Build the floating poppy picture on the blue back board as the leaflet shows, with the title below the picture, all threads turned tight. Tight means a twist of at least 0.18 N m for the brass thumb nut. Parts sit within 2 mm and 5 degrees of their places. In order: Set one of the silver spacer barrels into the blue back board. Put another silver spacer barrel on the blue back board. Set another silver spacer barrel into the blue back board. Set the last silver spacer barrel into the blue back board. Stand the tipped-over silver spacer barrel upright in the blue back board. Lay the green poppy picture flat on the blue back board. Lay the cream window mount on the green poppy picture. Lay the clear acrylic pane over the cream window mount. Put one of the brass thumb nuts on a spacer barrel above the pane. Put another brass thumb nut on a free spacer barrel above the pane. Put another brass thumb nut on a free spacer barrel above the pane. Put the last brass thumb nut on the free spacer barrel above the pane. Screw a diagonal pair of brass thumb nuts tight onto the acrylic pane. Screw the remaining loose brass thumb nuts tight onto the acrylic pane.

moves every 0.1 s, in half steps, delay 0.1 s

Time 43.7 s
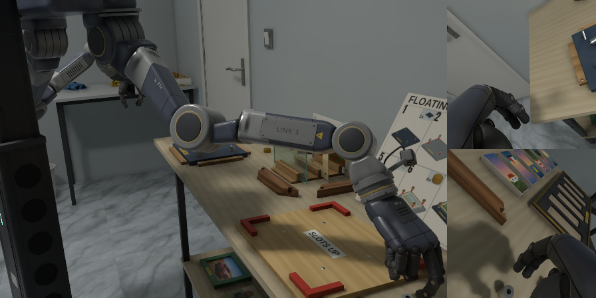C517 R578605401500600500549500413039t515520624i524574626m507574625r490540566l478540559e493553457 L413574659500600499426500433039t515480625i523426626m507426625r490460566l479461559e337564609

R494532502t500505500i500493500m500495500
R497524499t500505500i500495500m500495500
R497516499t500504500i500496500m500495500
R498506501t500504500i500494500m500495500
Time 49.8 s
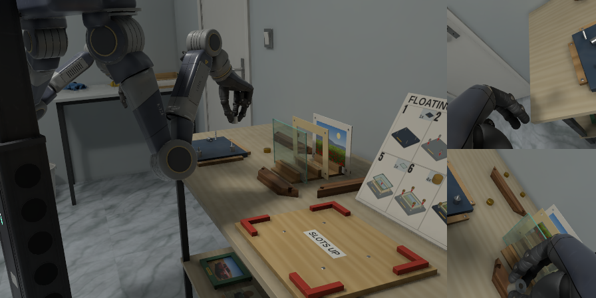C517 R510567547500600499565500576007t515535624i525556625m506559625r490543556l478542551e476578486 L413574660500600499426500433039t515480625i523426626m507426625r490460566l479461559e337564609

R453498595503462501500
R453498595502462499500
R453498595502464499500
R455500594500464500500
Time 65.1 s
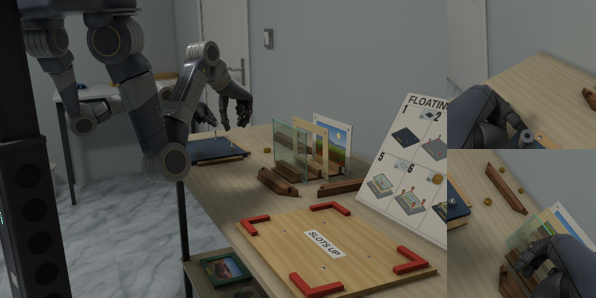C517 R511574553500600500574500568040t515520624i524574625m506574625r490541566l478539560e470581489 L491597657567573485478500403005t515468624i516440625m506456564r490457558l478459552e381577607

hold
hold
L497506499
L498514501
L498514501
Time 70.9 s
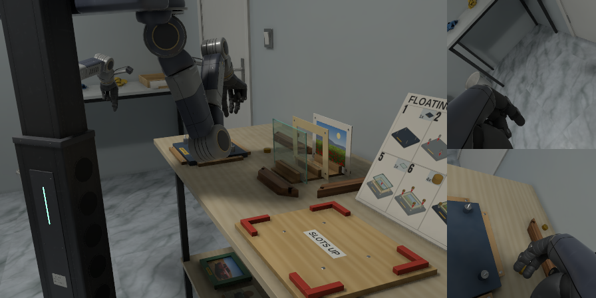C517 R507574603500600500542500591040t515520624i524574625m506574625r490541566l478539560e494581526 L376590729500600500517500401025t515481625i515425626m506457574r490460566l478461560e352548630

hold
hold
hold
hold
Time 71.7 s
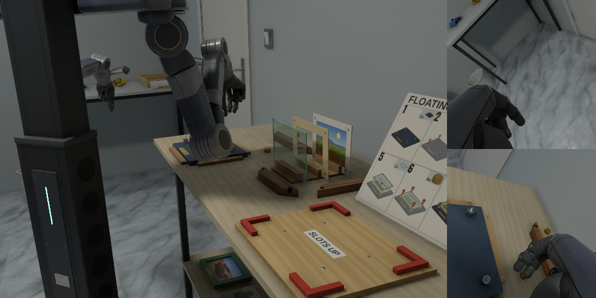C517 R507574604500600500540500591040t515520624i524574625m506574625r490541566l478539560e494581528 L374590728500600500518500402025t515481625i515425626m506457574r490460566l478461560e350548629

hold
R525492488503506501500t500502500i499498500m500498500
R551486476504514505500t500505500i499495500m500496500
R574480465505520507500
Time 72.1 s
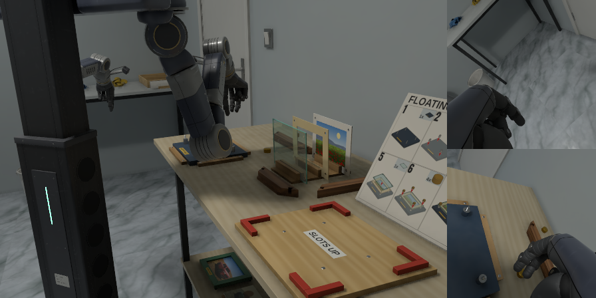C517 R510573603500600501543499590038t515520624i524574625m506573625r490541566l478539560e494580528 L374590728500600500518500402025t515481625i515425626m506457574r490460566l478461560e350548629

R587478460507524506500t500504500i500496500m500496500
R593480458507526506500t501500500i500501500m500501500
R593482458507526508500t501505499i500498500m500498500r500500499l501500499
R595486457507526508500t500502500i500497500m500497500r500499500l501500500e530488484
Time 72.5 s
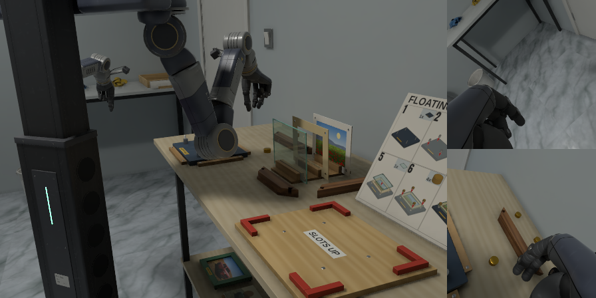C517 R529569594495600506559498581031t515524624i523570625m506570625r490541566l478539560e498579526 L374590728500600500518500402025t515481625i515425626m506457574r490460566l478461560e350548629

R595490457507526506500t500506499r500500499l501500499e530486484
R595494457505526507500t501513497i500493499m500494498r500500497l500501498e525486488
R595498457507526508500t500502500i500499500m500499500r501500500l500501500e522486491
R595500457507526506500t500506499i500496499m500496499r500500499l500500499e524488489
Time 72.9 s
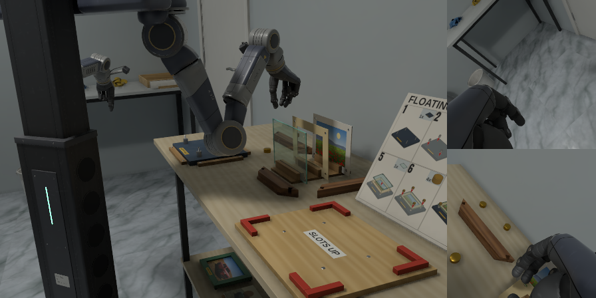C517 R550567585490599513574499567016t516534623i523564625m506565624r490541564l479539558e504576523 L374589728500600500518500402025t515481625i515425626m506457574r490460566l478461560e350548629

R593500458507526506500t499492502i500503501m500502502r500500502l500500501
R593500458507526506500m500502501l500500501
R593500458507526506500
R590500457507526506500
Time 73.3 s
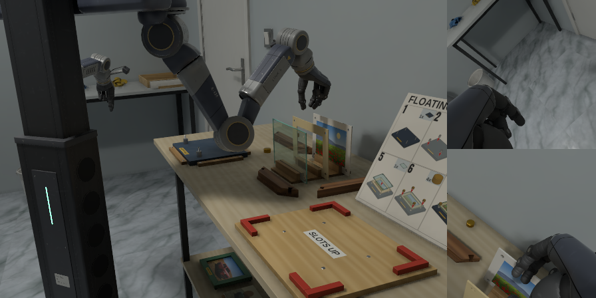C517 R571567576488597520586500552023t515529624i523566626m506566625r490540566l478539559e510573521 L374590728500600500518500402025t515481625i515425626m506457574r490460566l478461560e350548629

R586502461507526506500
R557518476504520505500
R525532493503514503500
R505524502
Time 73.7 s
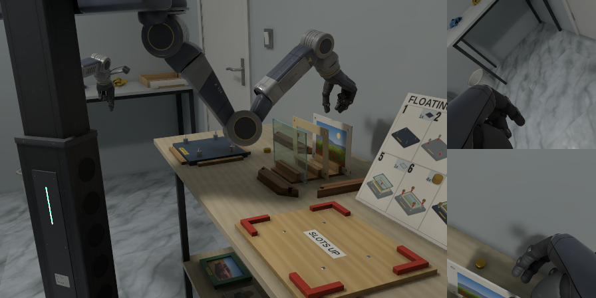C517 R586570570487596526593503537025t515527624i523567626m506567625r490540566l478539559e515569520 L374589728500600500518500402025t515481625i515425626m506457574r490460566l478461560e350548629

hold
R497500499499502498500
hold
hold
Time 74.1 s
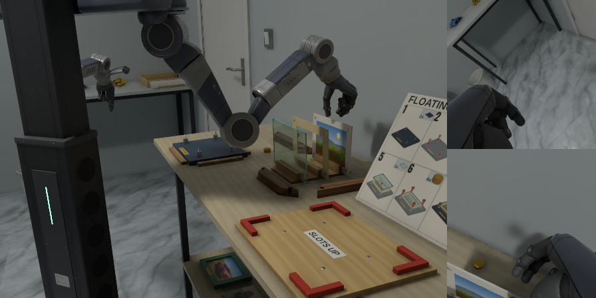C517 R586572571488596527594502534025t515527624i523567626m506567625r490540566l478539559e513571521 L374589728500600500518500402025t515481625i515425626m506457574r490460566l478461560e350548629

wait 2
R496498500
hold
R498498501
hold
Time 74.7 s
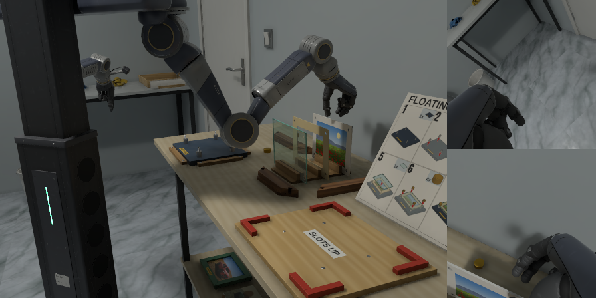C517 R586572571488596527594502534025t515527624i523567626m506567625r490540566l478539559e513571521 L374589728500600500518500402025t515481625i515425626m506457574r490460566l478461560e350548629

hold
hold
R496518500t500505500i500494500m500495500e491506493
R494534502
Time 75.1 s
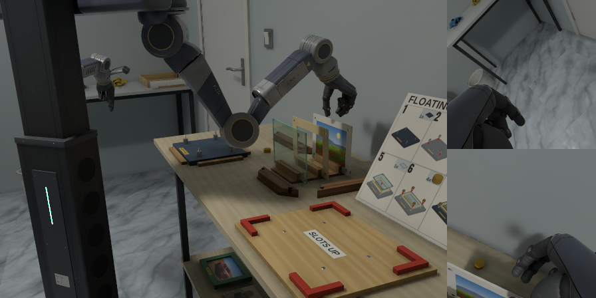C517 R586572571488596527594502534025t515527624i523567626m506567625r490540566l478539559e513571521 L374589728500600500518500402025t515481625i515425626m506457574r490460566l478461560e350548629

R493536505t500505500i500494500m500495500
R496530506t500504500i500494500m500495500
R495520504t500504500i500494500m500495500
R496510501t500504500i500494500m500495500
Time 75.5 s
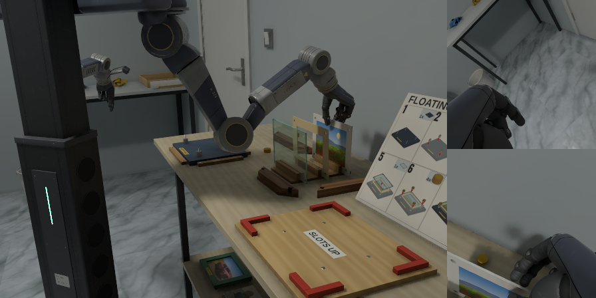C517 R585580572488596527594502534012t515533624i524559626m506560625r490540566l478539559e509573520 L374589728500600500518500402025t515481625i515425626m506457574r490460566l478461560e350548629

R498504501t500504500i500493500m500495500
Rt500504500m500495500
Rt500504500i500496499m500495500
Rt500501500i500496499m500499500
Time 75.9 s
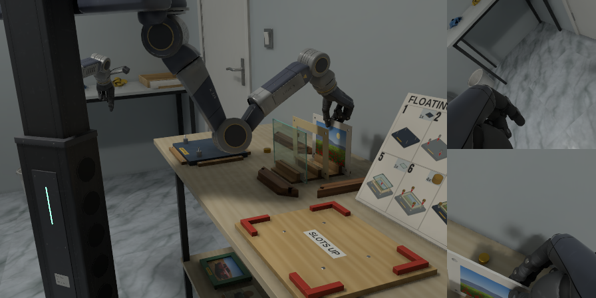C517 R585581573488596527594502534002t515537625i524553626m506554626r490540566l478539559e508574521 L374589728500600500518500402025t515481625i515425626m506457574r490460566l478461560e350548629

Rt501512496i498491497m499495497r500500499l501500499
R499498498t503524489i496486494m499490493r500500497l501500497
R499492498t504532484i495482492m499487492
R499484498i495483492r500500497
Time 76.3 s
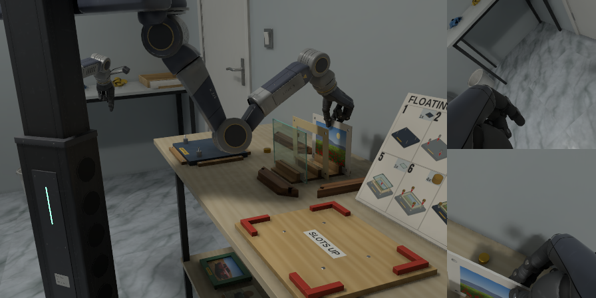C517 R585581573488596527594502534000t515539624i524551626m506552624r490540564l479540558e508574521 L374590728500600500518500402025t515481625i515425626m506457574r490460566l478461560e350548629

R499472498i495482492m498487493r500500497l500500498
R499464498l500500498
R499458498r500500497l500500498
R499456503i493483492r500500497l501501498
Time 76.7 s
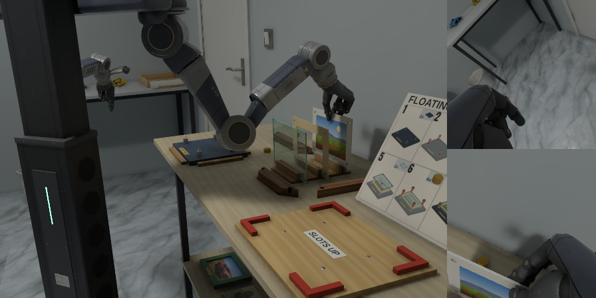C517 R585575573488596527594502534000t515539624i526550626m507551624r490540561l479540555e511572521 L374589728500600500518500402025t515481625i515425626m506457574r490460566l478461560e350548629

R490464523501498502500i493486494l501501498
R479474551501498504500r500501497l500501498
R468482579498500507500
R464486595495500510500
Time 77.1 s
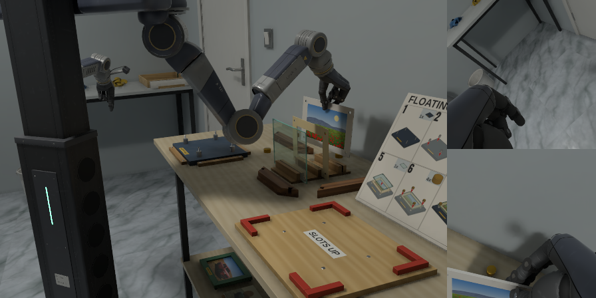C517 R582568581486595527594504535000t514539624i527548625m507553625r490541558l479541553e515569523 L374589728500600500518500402025t515481625i515425626m506457574r490460566l478461560e350548629

R462490602494500513500t506531484m498485491r499501499l500501499e531472546
R462488602497500514500
R461488600497500514500
R460488601495500515500t508532484r500501499l500500499
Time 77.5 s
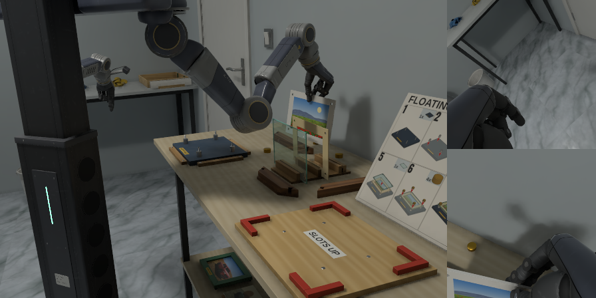C517 R574566604476594524593515534000t513538624i527547625m504552625r490542557l478542552e522564534 L374590728500600500518500402025t515481625i515425626m506457574r490460566l478461560e350548629

R454492597493500516500
R446496594495498519500
R435504583493498526500i492486493
R428512568491500531500
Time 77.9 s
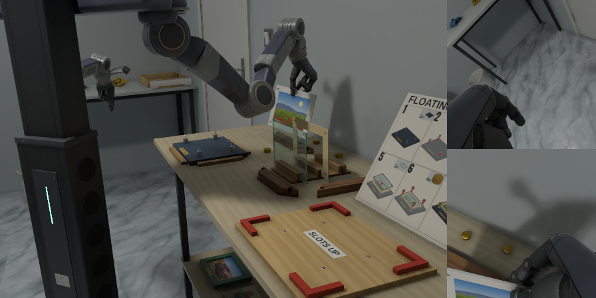C517 R563565625463591519589530534000t513538624i526547625m504552625r490542556l478542551e525556549 L374590728500600500518500402025t515481625i515425626m506457574r490460566l478461560e350548629

R424518548488500535500e493476548
R422524530488498537500
R424528514488498537500
R425530505488498537500t509532484i493484492m501486492r500501500
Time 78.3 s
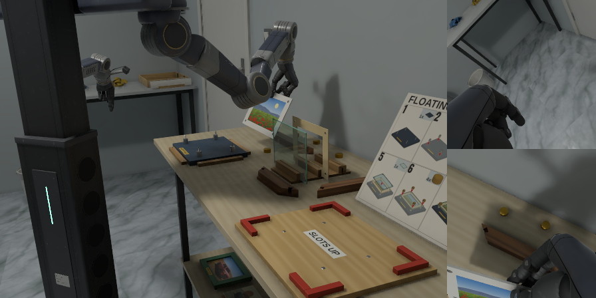C517 R545570635440579510578555531000t513538624i525549625m504552625r490542556l478542551e523551559 L374590728500600500518500402025t515481625i515425626m506457574r490460566l478461560e350548629

R427530500488498537500
R428532498486498537500
R428532498486500535500
R426532498488500535500
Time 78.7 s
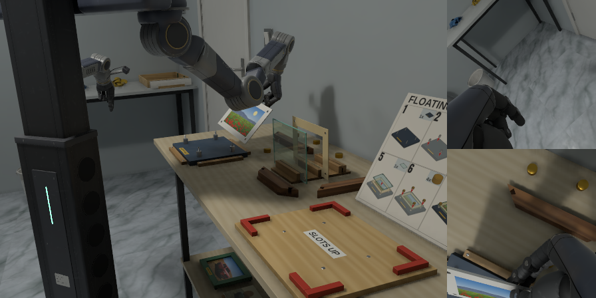C517 R528576636420560503558577525000t514538624i525548625m506552625r490543556l478542551e518554563 L374590728500600500518500402025t515481625i515425626m506457574r490460566l478461560e350548629

R426532496488498537500
R423534495486498537500
R424534497486498537500t509533483i493483491
R426536496488498537500
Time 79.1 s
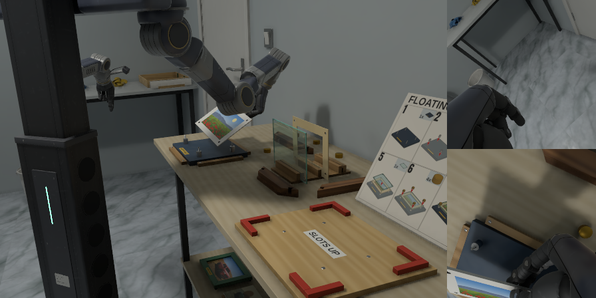C517 R511583636407536497535592517000t514538624i525548625m506552625r490543556l478542551e512558566 L374590728500600500518500402025t515481625i515425626m506457574r490460566l478461560e350548629

R445536496489500532500
R466534496491500527500t510533483i494483492
R484520498495500515500
R495508498
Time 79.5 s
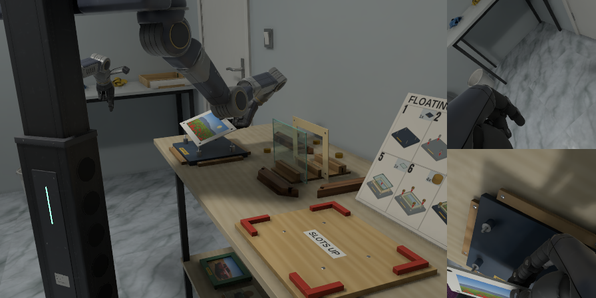C517 R500590635401513495513599510000t514538624i524549625m506552625r490543556l478542551e507561567 L374590728500600500518500402025t515481625i515425626m506457574r490460566l478461560e350548629

hold
hold
hold
R501498497
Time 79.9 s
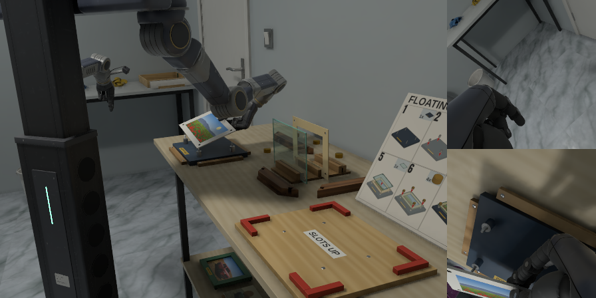C517 R500590635401513495513599510000t514538624i525548625m506552624r490543556l478542551e507561567 L374590728500600500518500402025t515481625i515425626m506457574r490460566l478461560e350548629

hold
R501502497498500501500
R501506497494500502500
R499512498488502502500
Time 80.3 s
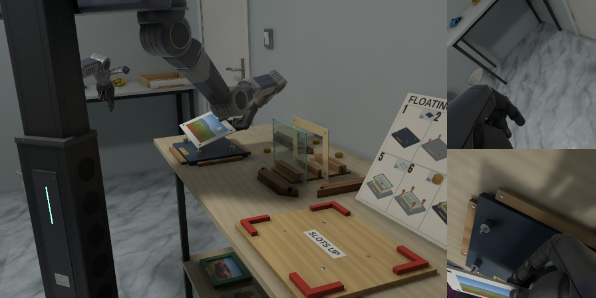C517 R500591635401513495512599509000t514538624i525548625m506552624r490543556l478542551e507560568 L374590728500600500518500402025t515481625i515425626m506457574r490460566l478461560e350548629

R499516498484504502500
R500518496482504503500
R500518496481504501500
R501516497483502500500
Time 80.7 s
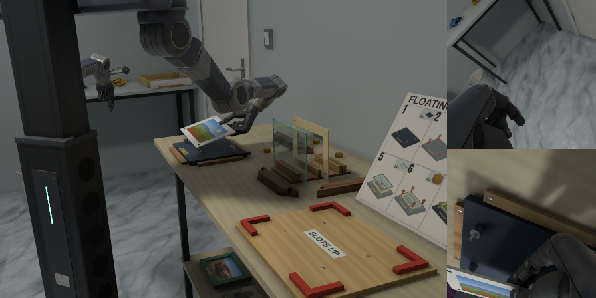C517 R500595636401510496510599496000t514538624i525548625m506552624r490543556l478542551e508557570 L374590728500600500518500402025t515481625i515425626m506457574r490460566l478461560e350548629

R501512497488502502500
R499506496494502502500
hold
Rt511533483m498487493
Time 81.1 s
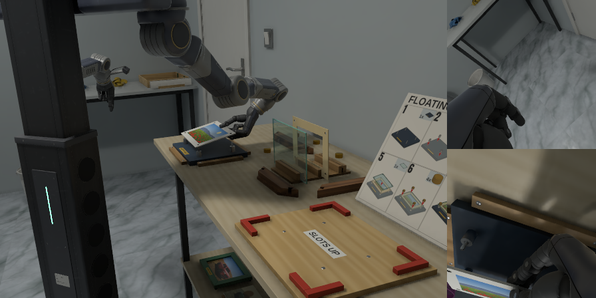C517 R500597636400509497510599488000t514538624i525548625m506552624r490543556l478542551e509554573 L374590728500600500518500402025t515481625i515425626m506457574r490460566l478461560e350548629

hold
hold
hold
R500498496
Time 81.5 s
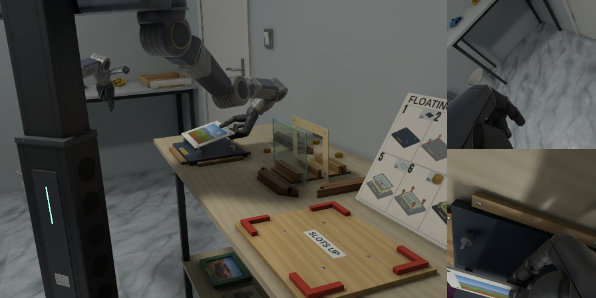C517 R500597636400509497510599488000t515538624i525548625m509552624r490543556l478542551e509554573 L374590728500600500518500402025t515481625i515425626m506457574r490460566l478461560e350548629

hold
hold
hold
hold
R499498496498498501500
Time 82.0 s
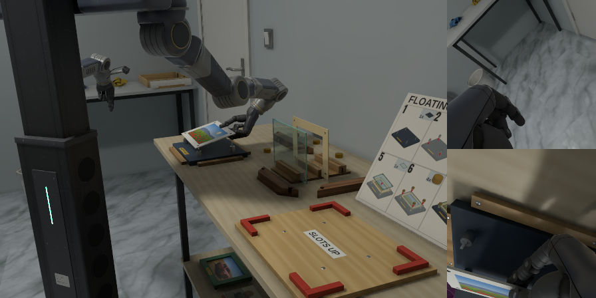C517 R501597636400509497510599488000t515538624i525548625m509552624r490543556l478542551e509554573 L374590728500600500518500402025t515481625i515425626m506457574r490460566l478461560e350548629

hold
R499496496499498503500t511534482
R500496494
R500496494499498503500
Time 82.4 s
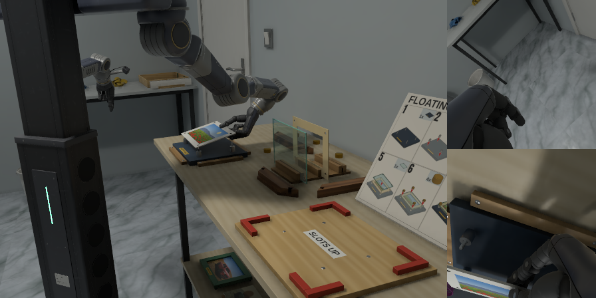C517 R500597635400508495509599487000t516538624i525548625m509552624r490543556l478542551e509553574 L374590728500600500518500402025t515481625i515425626m506457574r490460566l478461560e350548629

hold
R499498496
hold
hold
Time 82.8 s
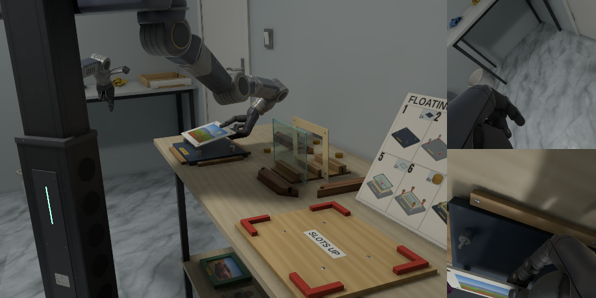C517 R501597635400508494508599487000t516538624i525548625m509552624r490543556l478542551e509552575 L374590728500600500518500402025t515481625i515425626m506457574r490460566l478461560e350548629

R497504497
R497508497
R499510496
R499510496
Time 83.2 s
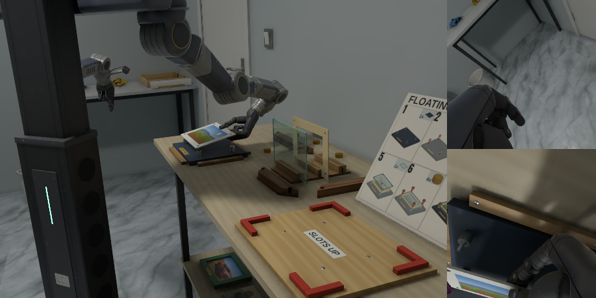C517 R500599635400507494508599487000t516538624i525548625m509552624r490543556l478542551e509551575 L374590728500600500518500402025t515481625i515425626m506457574r490460566l478461560e350548629

R499512496
R499514496
R499508496499498496500
R499502496499496487500
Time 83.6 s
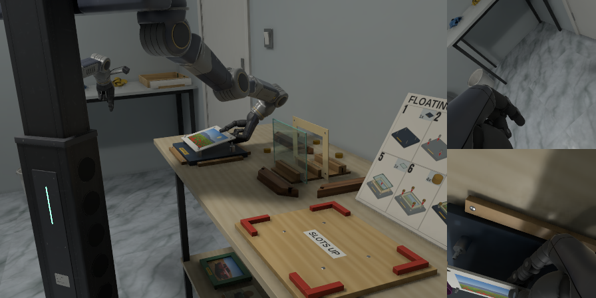C517 R500602635400508494508599487000t516538624i525548625m509552624r490543556l478542551e509549577 L374590728500600500518500402025t515481625i515425626m506457574r490460566l478461560e350548629

R499500496500494477500
R499504496499494468500
R499506498498494467500
R499508498499494470500e496514491
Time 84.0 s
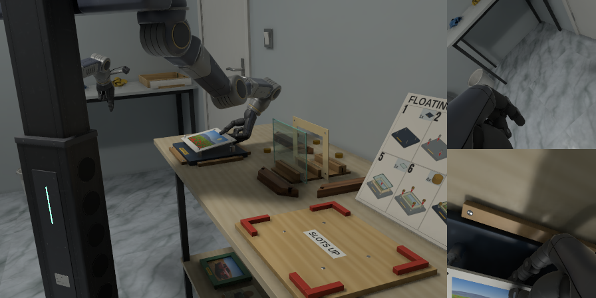C517 R501604635404527490528595486000t516539624i525549625m509552625r490543556l478542551e507554574 L374590728500600500518500402025t515481625i515425626m506457574r490460566l478461560e350548629

R497506499499496481500t511534481m496485491e500504496
R499504496500498494500
hold
hold
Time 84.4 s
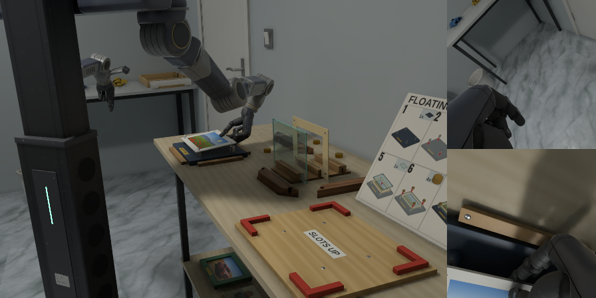C517 R501605635408537487538592487000t516538624i525549625m506553625r490543556l478542551e507556573 L374590728500600500518500402025t515481625i515425626m506457574r490460566l478461560e350548629

R499498496501500497500t509526488i495487494m499489493
R501498497500500496500t503509497i498496498m500496498
R504498499500498494500t500499500i500501500m500501500
R504498500t499498500i498502501m500502500
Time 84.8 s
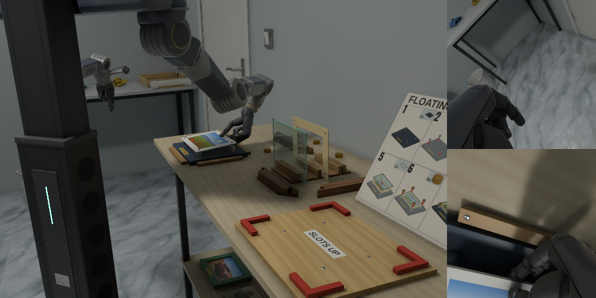C517 R501605635408538487539591487000t516538624i527550626m506554626r490543556l478542551e507557572 L374590728500600500518500402025t515481625i515425626m506457574r490460566l478461560e350548629

R507498502502498493500t500496500i499502501m500502500
R509500501501498491500t500496500i499503500m500503499
R511502500502500493500t500493500i499512499m500507499r500498503l500499504
R511502502500500496500t499496500i498511497m500505499r500499503l500499503
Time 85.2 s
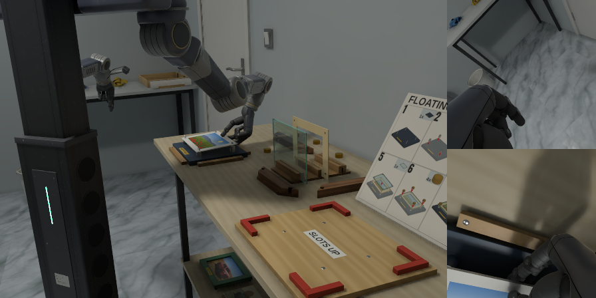C517 R503606636411543486544589488006t516534624i525553626m506557625r490543556l478542551e507556573 L374590728500600500518500402025t515481625i515425626m506457574r490460566l478461560e350548629

R511502502t499499500i499511498m500504500r500498506l501498506
R511504502i499504499m500504501r500499504l501500503
R516504502i500499501l500500503
R520500503m501505501r500500502l500500502
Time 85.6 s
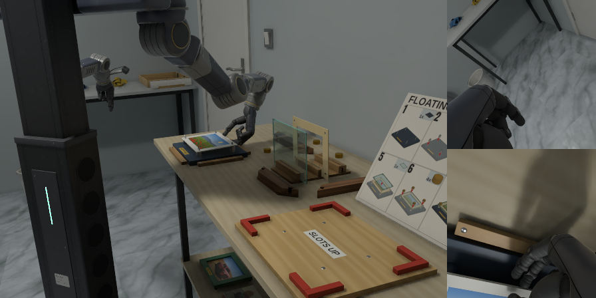C517 R505606637411544486546588488014t515532624i523563624m506558624r490541562l478540556e508553574 L374590728500600500518500402025t515481625i515425626m506457574r490460566l478461560e350548629

R524486506m501506502r500500502
R522474507m501506502r500500502
R513476501502500499500m500502500r500500502l501500501
Rm500498499r500500502
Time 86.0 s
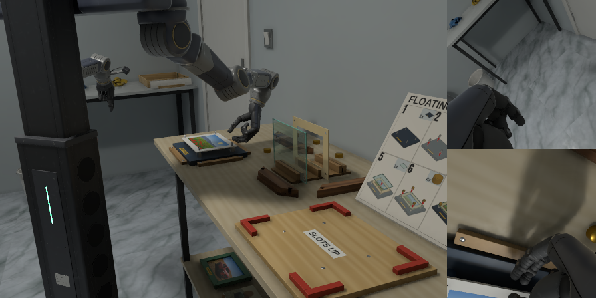C517 R510603639411544486546588488016t515532624i524562625m507564626r490541564l478540558e510548578 L374590729500600500518500402025t515481625i515425626m506457574r490460566l478461560e350548629

hold
Rr500499501l500499501
R499494498t500495500i500505500m500504500
R503472497504500494500
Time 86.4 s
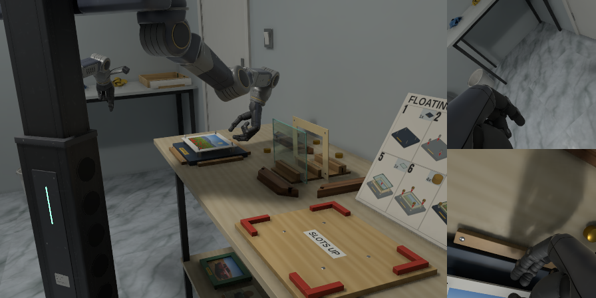C517 R510602639411544486546588488015t515532624i524562625m507562625r490540566l479539559e510548577 L374590728500600500518500402025t515481625i515425626m506457574r490460566l478461560e350548629

R510446492508498488500
R522434472513498484500
R533432453516498481500
R545434438517498478500e535526435
